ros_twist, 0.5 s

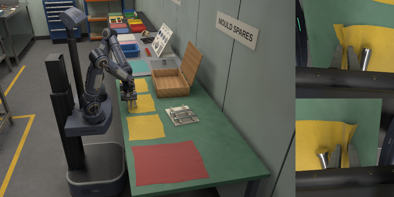R 311 -98 13, 0 0 -100, -100 -5 0, 13. L 305 41 13, 0 -1 -100, 100 5 0, 10. Base. Camera 314 -1564 948, 8 86 -51, 99 -10 -2

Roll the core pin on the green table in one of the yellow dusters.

right_twist: {linear: {x: 0.000, y: 0.001, z: 0.000}, angular: {x: 0.00, y: 0.00, z: 0.01}}
right_gripper: {position: 0.004}
left_twist: {linear: {x: 0.000, y: -0.001, z: 0.000}, angular: {x: 0.01, y: 0.00, z: 0.00}}
left_gripper: {position: 0.007}
cmd_vel: {linear: {x: 0.000, y: 0.000}, angular: {z: 0.000}}
